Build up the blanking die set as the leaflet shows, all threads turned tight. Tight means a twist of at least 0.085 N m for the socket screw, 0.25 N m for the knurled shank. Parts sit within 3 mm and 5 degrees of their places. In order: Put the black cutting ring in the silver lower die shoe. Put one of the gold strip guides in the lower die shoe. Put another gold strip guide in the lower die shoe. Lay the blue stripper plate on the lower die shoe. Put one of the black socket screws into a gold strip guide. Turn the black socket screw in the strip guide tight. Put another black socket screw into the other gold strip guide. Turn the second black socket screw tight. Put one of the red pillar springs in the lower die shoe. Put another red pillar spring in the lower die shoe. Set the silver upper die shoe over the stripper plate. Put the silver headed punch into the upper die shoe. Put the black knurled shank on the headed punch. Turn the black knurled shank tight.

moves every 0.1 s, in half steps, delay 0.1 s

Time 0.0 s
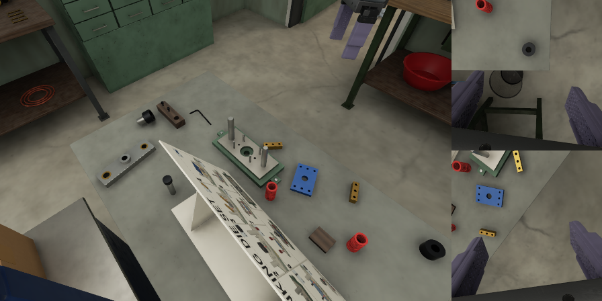C552 R562579383487598488505512599094e593492458 L617583292485599505587511548094e679480248

hold
B505500500
B518500500
B533500500
B545500499
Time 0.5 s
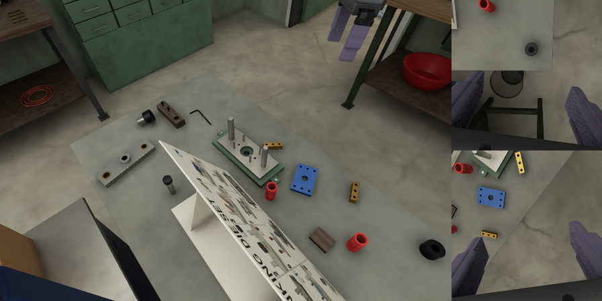C552 R559580380487598488505512599094e590492456 L614583290485599505587511548094e677480246

B550500499
B548500500
B539500500
B525500500
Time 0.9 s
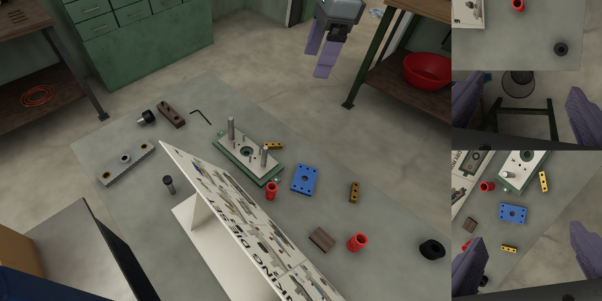C552 R542579366486598488505513599094e575492443 L597582275485599505587511548094e661480233

hold
hold
hold
hold
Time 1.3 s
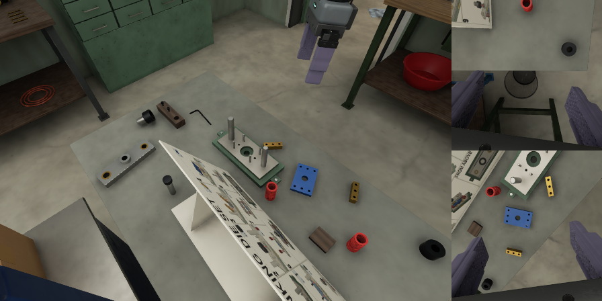C552 R539580364487598488505512599094e570492439 L594583273485599505587511548094e656480229

hold
hold
R515512486498492502468
R531524471495484503500
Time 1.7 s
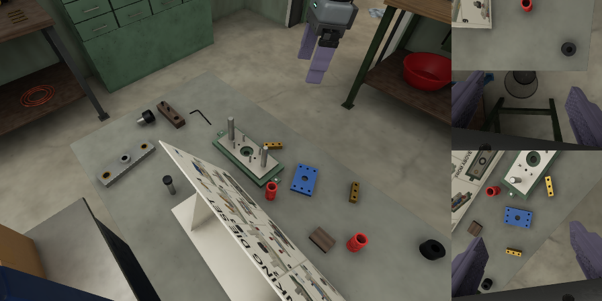C552 R539580364486598488504513599094e570492439 L594583273485599505587511548094e656480229

R549540454493476505500
R561550441490470508500
R566554434490468510500
R568554435490466510500
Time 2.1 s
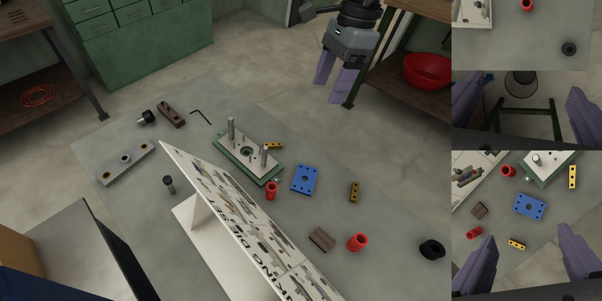C552 R550589352485597480484518597062e569496437 L594583273485599505587511548094e656480229

R568554435490466512500
R568556435490466512500
R568554435489466514500
R568554435489468514500
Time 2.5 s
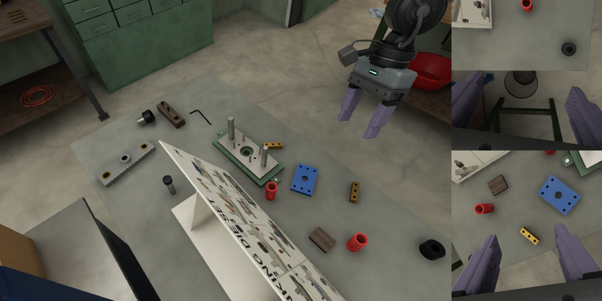C552 R565601338483593469458522588062e568507431 L594583273485599505587511548094e656480229

R568554437489468514500
R568554435489468516500e512562466
R568554435491468519500e513562460
R568554435491470519500
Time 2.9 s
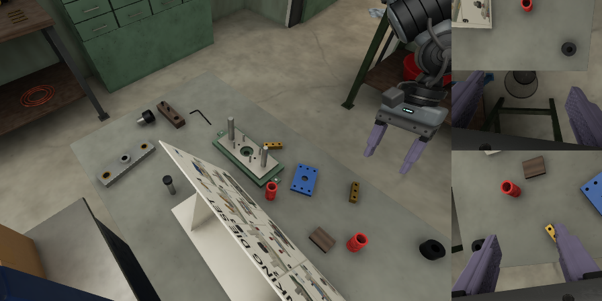C552 R580613323481588458435521573062e570521424 L594583273485599505587511548094e656480229

R568554435490470521500
R568554435490470521500
R568554435490470521500
R566554434490470523500
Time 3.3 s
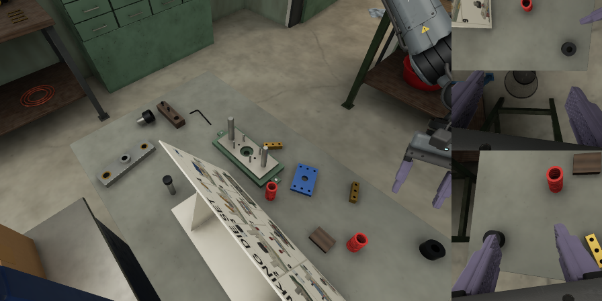C552 R595625309479582448418514555062e575536413 L594583273485599505587511548094e656480229

R563552438492472523500
R559546443492476521500
R544532457493482515500
R529522475496488510500
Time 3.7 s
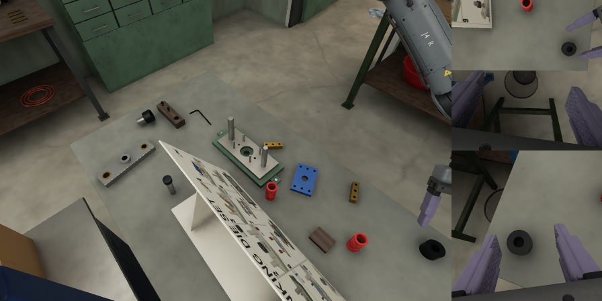C552 R609636295478576439407503537062e582549398 L594583273485599505587511548094e656480229

R512510490499494506500
R505502497
hold
R498500500
R498502498
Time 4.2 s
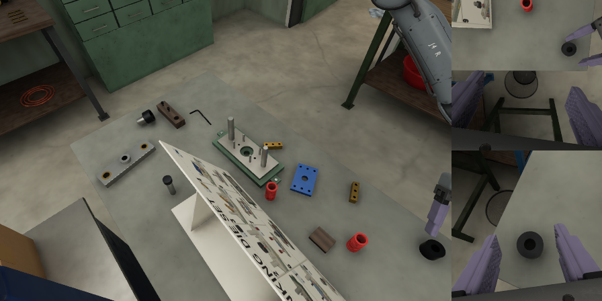C552 R611638293477574437406500534062e585552394 L594583273485599505587511548094e656480229

R497516491
R497532483
R497544483
R496550489
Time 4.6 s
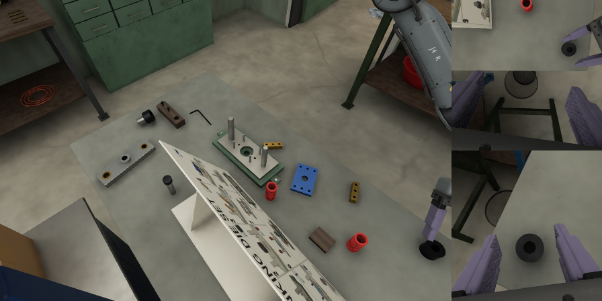C552 R611641291477574437406500534062e586553391 L594583273485599505587511548094e656480229

R497542495
R500526498
R500512500
hold
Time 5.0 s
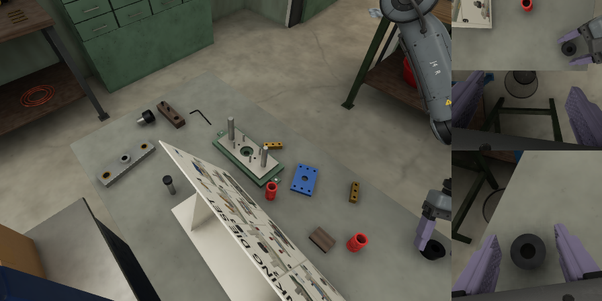C552 R610650289477574437406500534062e590556388 L594583273485599505587511548094e656480229

hold
R500500500500500500460
R500500500500500500460
R500500500500500500460
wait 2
R500500500500500500460
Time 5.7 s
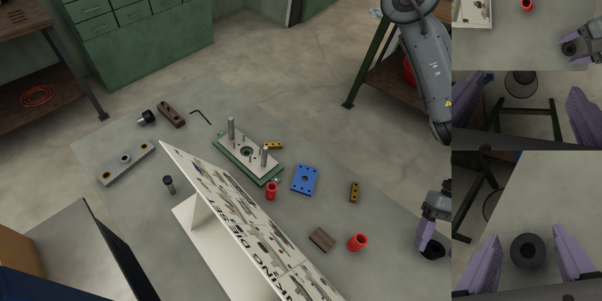C552 R610651289477574437406500534051e590556387 L594583273485599505587511548094e656480229

R500500500500500500461
hold
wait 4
R495478505500502498500
R485458514500506498500
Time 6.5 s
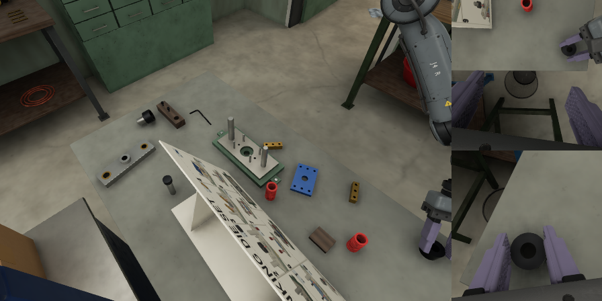C552 R610651289477574437406500534038e590556387 L594583273485599505587511548094e656480229

R458450531500512498500
R437454550502518498500
R424458562502520498500
R420464565502520498500
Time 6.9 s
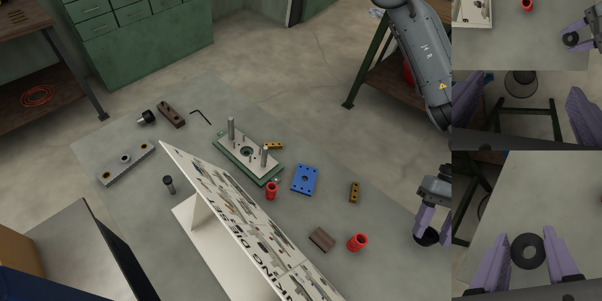C552 R602641296473576440409501542038e584550396 L594583273485599505587511548094e656480229

R417468567502520500500
R417470567502522500500
R420470565502522498500e473452550
R420468565502520500500
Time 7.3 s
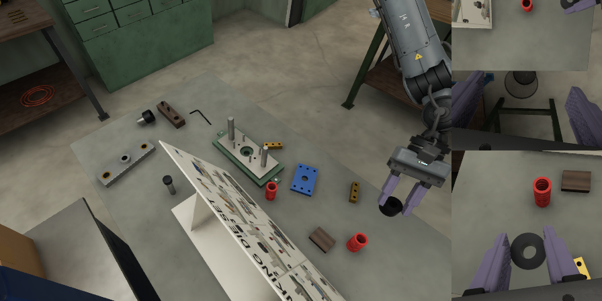C552 R585634311465577446417501556038e578541410 L594583273485599505587511548094e656480229

R417466567502520500500
R419468567500522500500
R419468567500522500500
R419468567502520500500
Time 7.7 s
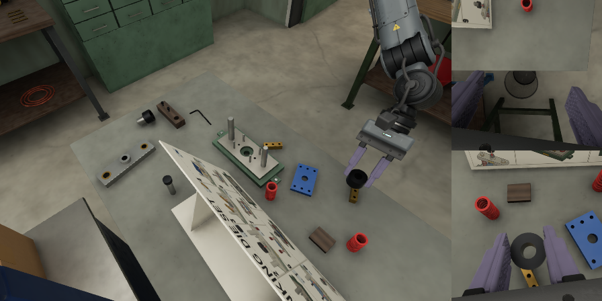C552 R567627326457577453427500568038e574530421 L594583273485599505587511548094e656480229

R417468567500520502500
R417470567500522502500
R419474567500522502500
R416474565500520502500
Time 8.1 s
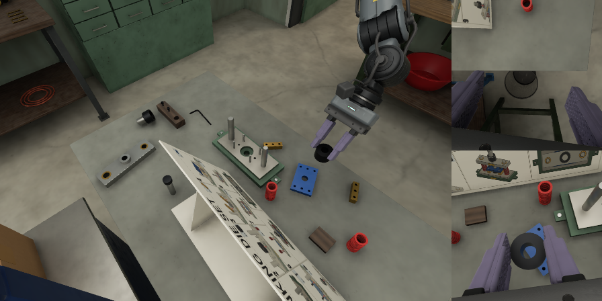C552 R549620341450577461439500579038e572518431 L594583273485599505587511548094e656480229

R413480566500520502500
R410488564500522502500
R408500561499522504500
R411514556497520504500
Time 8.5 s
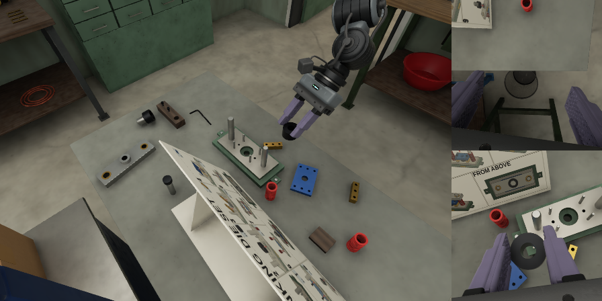C552 R530616356443576470452499588038e572510436 L594583273485599505587511548094e656480229

R418538543497518504500
R428560528499514504500e492542464
R450570508500508502500
R466568494
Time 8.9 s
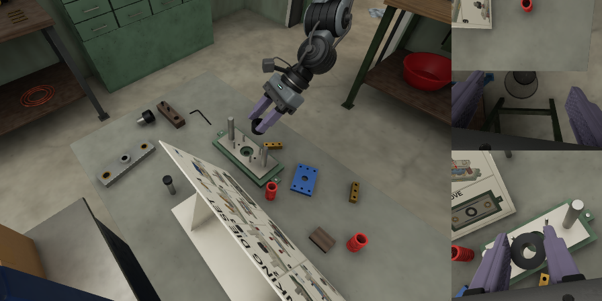C552 R512624366438575476464500593038e571514432 L594583273485599505587511548094e656480229

R481558493
R489540494
R494520497
hold
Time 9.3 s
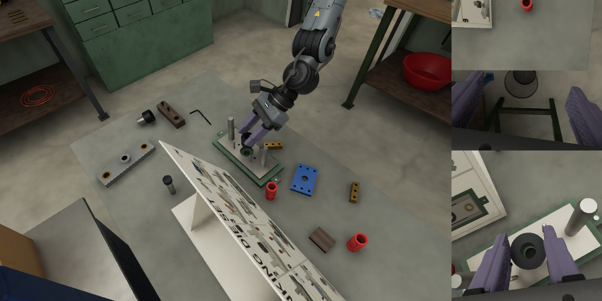C552 R506636365437574477466500594038e571524424 L594583273485599505587511548094e656480229

R500500500
hold
R500502498
R501512496501500496500
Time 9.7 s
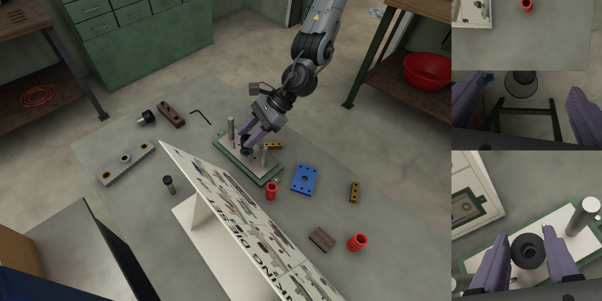C552 R506637365437574477466500594038e571525423 L594583273485599505587511548094e656480229

R499524496503500492500
R499526496503500492500
R500522498
R500516500501500494500
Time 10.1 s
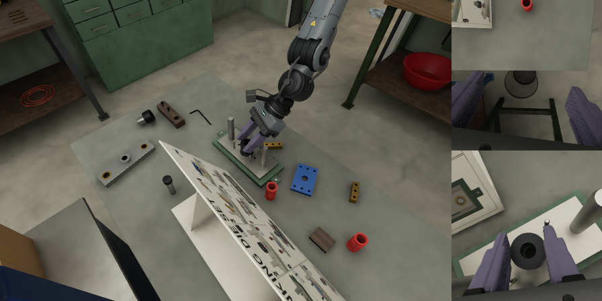C552 R506642364441577478465500594038e571527420 L594583273485599505587511548094e656480229

R500510502504500490500
R496502499
R496502497
R498502498
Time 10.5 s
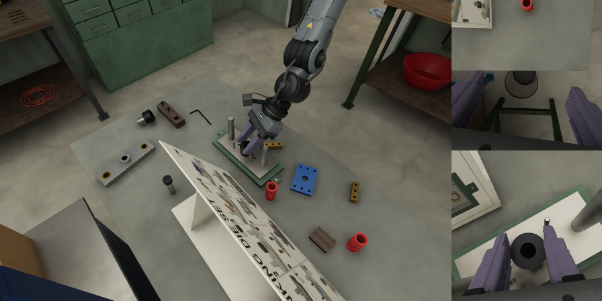C552 R506644364444580480465500594038e571528418 L594582273485599505587511548094e656480229

R498500500500500502500
R498500500497500508500
R502500500496500511500
R502500500496500511500
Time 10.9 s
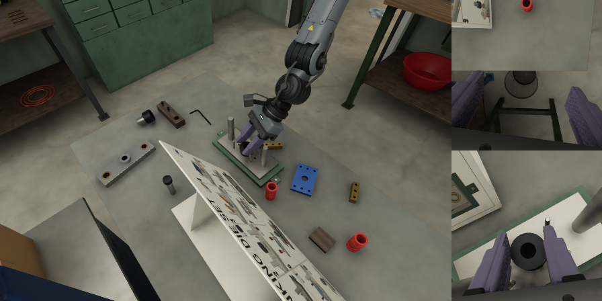C552 R505645364441578478465500594038e571529418 L594583273485599505587511548094e656480229

R502500502496500510500
hold
hold
hold
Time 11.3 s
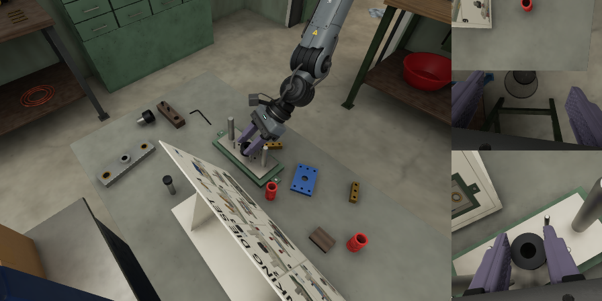C552 R506645364437574477465500594038e573531418 L594583273485599505587511548094e656480229

R500506500
R500512500
R502510500
hold
R500500500
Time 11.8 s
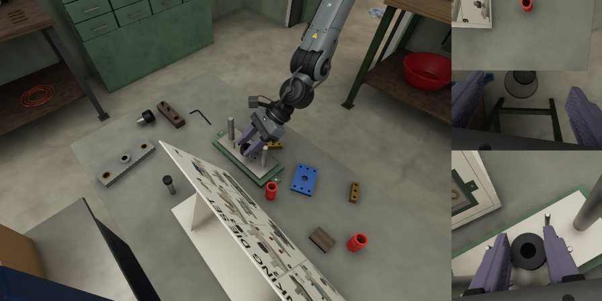C552 R506647364437574477466500594038e573532417 L594583273485599505587511548094e656480229

hold
R500500500500498500510
R500500500500498500506
hold
hold
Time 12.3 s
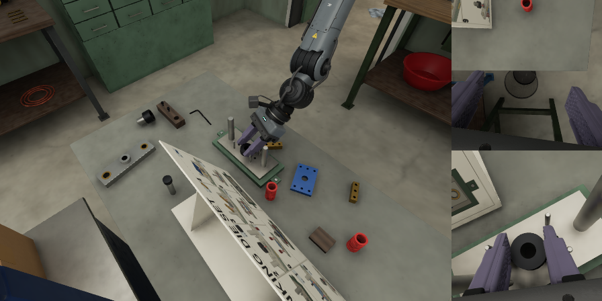C552 R506647364437574476465500594038e573532417 L594583273485599505587511548094e656480229

hold
hold
hold
hold
R508480503
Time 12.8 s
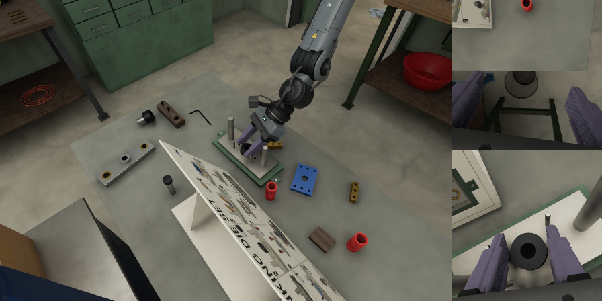C552 R506647364437574476465500594044e573532417 L594583273485599505587511548094e656480229

R515460507
R521444510
R530436505500500500494
R547434498500492498500
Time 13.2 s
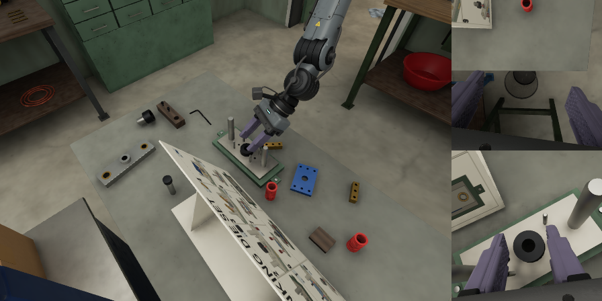C552 R509639365437574477465500594044e572526424 L594583273485599505587511548094e656480229

R568442491503482496500
R585460480503476494500
R593480469503472494500
R598498464503468496500
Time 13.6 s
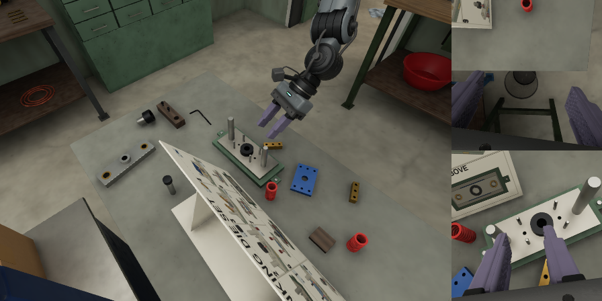C552 R523627363442576471455499589038e572515433 L594583273485599505587511548094e656480229

R598508464503468496500
R596516460503470496500
R593522457500470498500
R592526459500470498500e503528484
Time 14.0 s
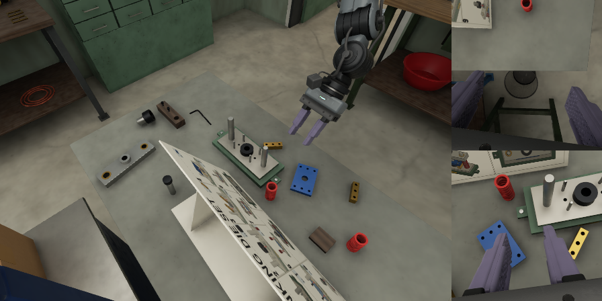C552 R544628355452579461435499576038e574515434 L594583273485599505587511548094e656480229

R592530461500470498500e501530480
R588530458498468500500
R590532459498468500500
R586532462498472500500
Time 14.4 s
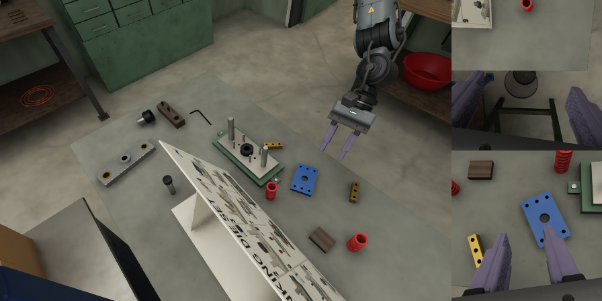C552 R564634345463579450419499559038e575522430 L594583273485599505587511548094e656480229

R575528466498476500500
R557520475498480500500
R537512484498488500500
R517506493500494500500
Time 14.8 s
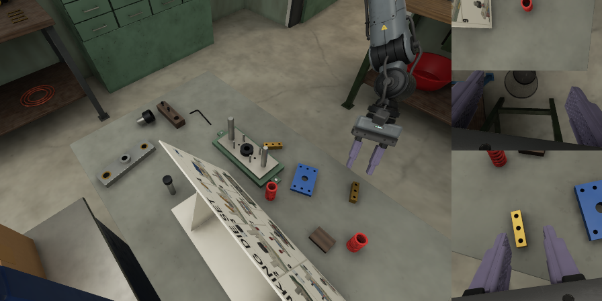C552 R580640338474578443409500542038e577530426 L594583273485599505587511548094e656480229

R505502497500498500500
hold
hold
R497516493
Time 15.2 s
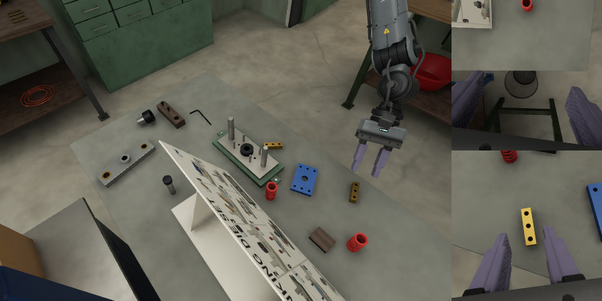C552 R583641337475578442408500540038e577531425 L594583273485599505587511548094e656480229

R492532486
R494544485
R495548491
R499540496
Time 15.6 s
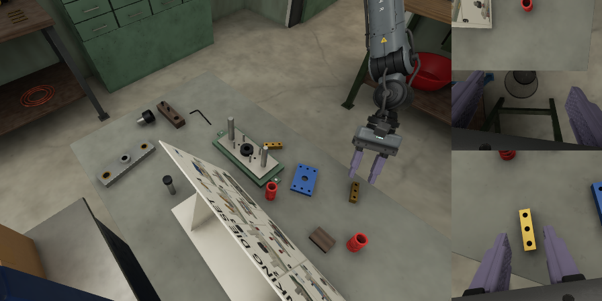C552 R581647335475578442408500540038e579535422 L594582273485599505587511548094e656480229

R498524498
R498512500
hold
hold
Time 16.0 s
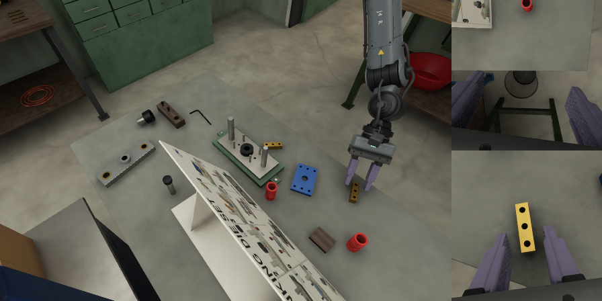C552 R581653334475578442408500540038e580539419 L594583273485599505587511548094e656480229

R500500502500500500462
hold
R500500500
hold
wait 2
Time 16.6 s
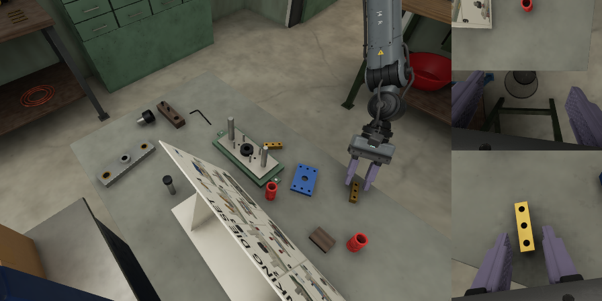C552 R581653334475578442408500540029e580539419 L594583273485599505587511548094e656480229

hold
hold
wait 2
R498478502
R493454503
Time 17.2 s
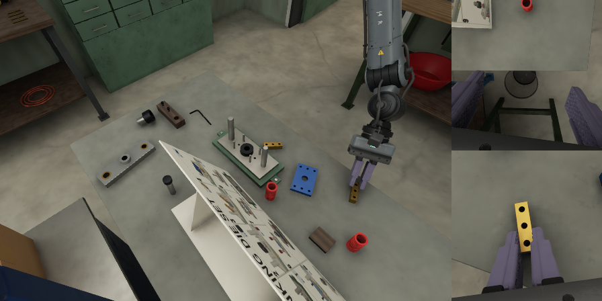C552 R581653334475578442408500540015e580539419 L594583273485599505587511548094e656480229

R478432508500504500500
R461422514500510500500
R441426522500516500500
R428436530500518500500
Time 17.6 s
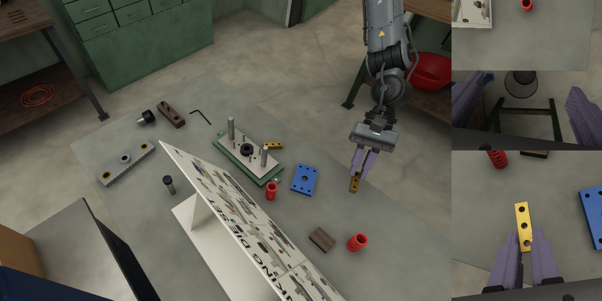C552 R577640336473578444410500544015e576530425 L594583273485599505587511548094e656480229

R417446532500518500500
R413456536500518500500
R408464537500518500500
R406468537500518500500
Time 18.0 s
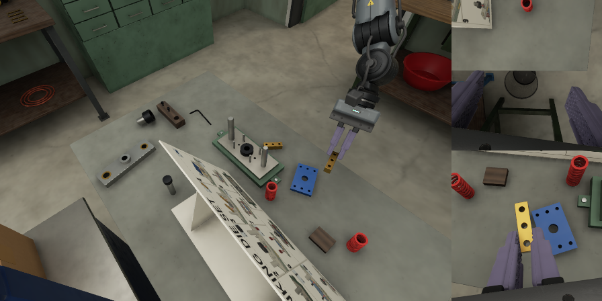C552 R559628344465578448417500556015e573518432 L594583273485599505587511548094e656480229

R406474539500518500500
R406478539500518500500
R404484540500518502500
R404490538500518502500e490484496
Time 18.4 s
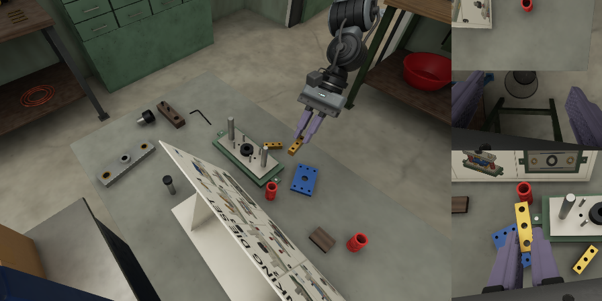C552 R539622352459578454425500566015e572510436 L594583273485599505587511548094e656480229

R411510535500518502500
R424532531498516502500
R458556519
R486564508
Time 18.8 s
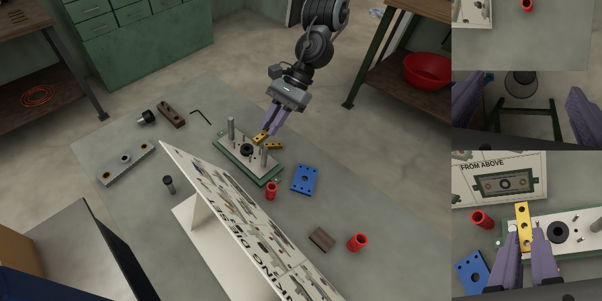C552 R519624360452578459435500576015e571510433 L594582273485599505587511548094e656480229

R500556500
R500540498
R500522500
hold
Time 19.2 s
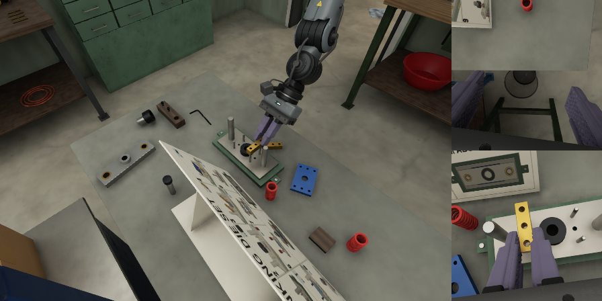C552 R517636361452577459435500576015e571519428 L594583273485599505587511548094e656480229

hold
hold
R500506502
R500512502
R500514500
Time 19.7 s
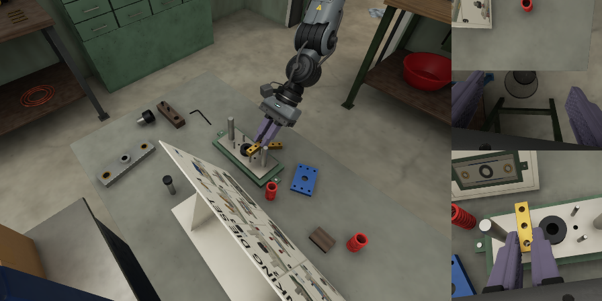C552 R517637361452577459435500576015e571520427 L594583273485599505587511548094e656480229

R500510500
hold
hold
hold
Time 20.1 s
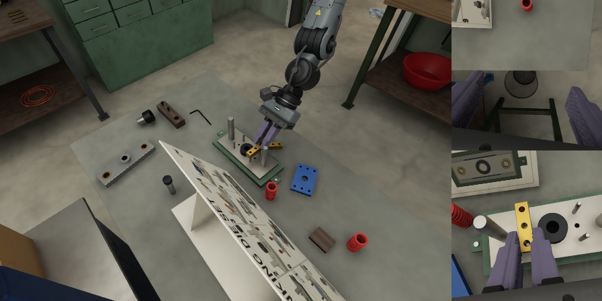C552 R517640361452577459435500576015e571522426 L594583273485599505587511548094e656480229

R500516500
R500532500
R500534500
R500526500
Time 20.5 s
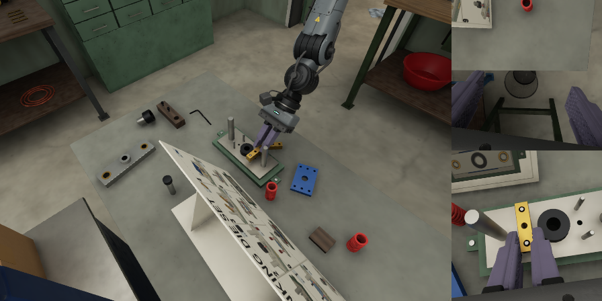C552 R517644361452577459435500576015e572525424 L594583273485599505587511548094e656480229

R500514500
hold
hold
R500500500500500498510
R500500500500500498505
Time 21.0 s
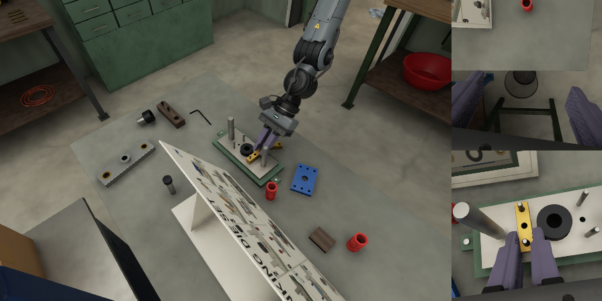C552 R517647361452577459435500576015e573528422 L594583273485599505587511548094e656480229

hold
hold
hold
hold
